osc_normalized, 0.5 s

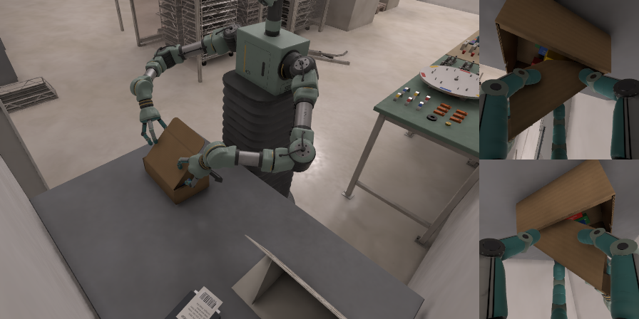R 548 -129 132, 14 63 -76, -55 69 47, 57, tips 0 -37 147, 31 18 147, -32 19 147. L 546 126 131, 15 -63 -76, 54 70 -47, 57, tips 0 38 147, 31 -18 147, -31 -18 147. Base. Camera 964 887 976, -50 -55 -67, -77 64 5

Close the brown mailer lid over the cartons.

[0.012, -0.018, -0.016, -0.024, 0.066, 0.000, 0.10, 0.000, -0.007, 0.000, 0.008, 0.002, 0.000, -0.016, 0.012, 0.000, 0.009, 0.016, -0.017, 0.024, 0.070, 0.003, 0.12, 0.000, 0.006, -0.001, 0.011, -0.008, 0.001, -0.007, -0.006, 0.001, 0.000, 0.000, 0.000]
